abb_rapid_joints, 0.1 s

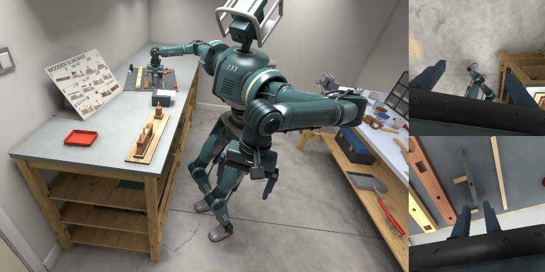R joints 113 105 -122 80 -93 78 86, 260 -666 52, 1 1 -100, -95 33 -1, 24. L joints 9 107 -4 93 -73 95 -133, 353 535 268, -1 0 -100, 71 -71 -1, 110. Torso joints 428. Base. Camera 643 815 690, -40 -71 -58, -90 43 10
T_ROB_R: MoveAbsJ [112.5,105.0,-122.1,79.8,-93.1,78.5,85.6], vmax, fine, tool0;
T_ROB_R: g_MoveTo 24.1;
T_ROB_L: MoveAbsJ [9.0,107.3,-3.7,93.2,-72.8,95.1,-133.1], vmax, fine, tool0;
T_ROB_L: g_MoveTo 110.0;
Set_torso [427.7];
Set_base [0.0,0.0,0.0];

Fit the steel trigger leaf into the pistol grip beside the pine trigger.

T_ROB_R: MoveAbsJ [112.0,104.7,-123.6,79.1,-92.4,76.6,85.2], vmax, fine, tool0;
T_ROB_R: g_MoveTo 0.1;
